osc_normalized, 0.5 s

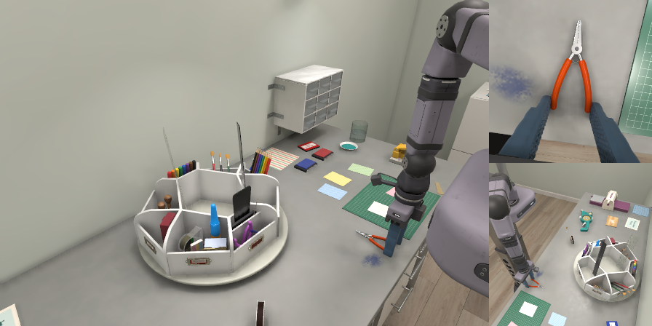R 264 -233 12, 0 0 -100, 1 -100 0, 53. Camera 110 521 666, 61 -62 -50, -72 -70 -1

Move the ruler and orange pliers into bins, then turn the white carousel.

[0.098, 0.001, 0.326, 0.000, 0.000, 0.000, 0.18]
